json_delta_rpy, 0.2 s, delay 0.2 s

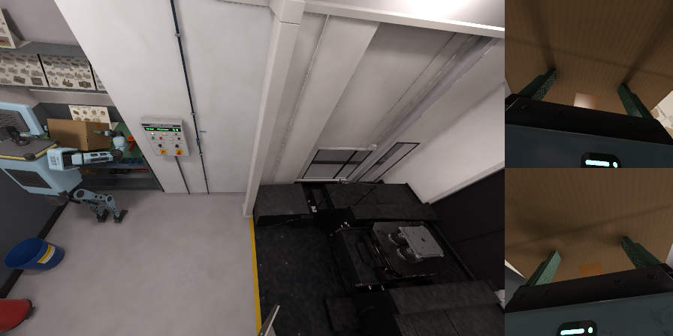R 510 -150 1126, 2 100 7, -77 -3 64, 110. L 491 222 1130, 10 -99 7, 78 4 -63, 110. Base. Camera -857 -1748 2476, 63 -5 -78, 5 -99 11

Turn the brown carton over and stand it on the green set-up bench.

{"right": {"position": {"x": 4.9, "y": 1.2, "z": -5.7}, "rotation": {"roll": -0.4, "pitch": 8.0, "yaw": -0.5}}, "left": {"position": {"x": 2.7, "y": 1.2, "z": -6.4}, "rotation": {"roll": -0.8, "pitch": 8.0, "yaw": 0.8}}}
